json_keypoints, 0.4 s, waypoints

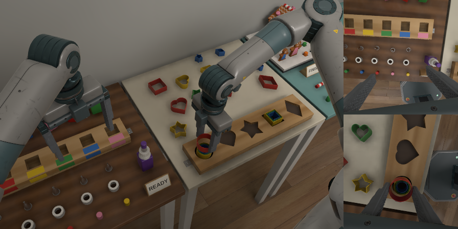R 472 -125 81, 0 -1 -100, -99 17 0, 57. L 594 196 253, 0 0 -100, 0 -100 0, 128. Base. Camera 147 314 865, 47 -42 -78, -65 -76 2
{"right": {"points": [471.7, -123.8, 201.1, 509.5, -131.3, 81.2, 434.0, -118.4, 81.0]}, "left": {"points": [594.1, 196.3, 372.8, 593.8, 122.3, 252.8, 593.8, 270.3, 252.7]}, "base": [0.0, 0.0, 0.000]}

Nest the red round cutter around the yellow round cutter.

{"right": {"points": [468.1, -118.0, 200.7, 504.3, -124.4, 80.6, 431.6, -112.0, 80.7]}, "left": {"points": [593.9, 195.7, 372.9, 593.8, 121.7, 252.9, 593.7, 269.7, 252.9]}}
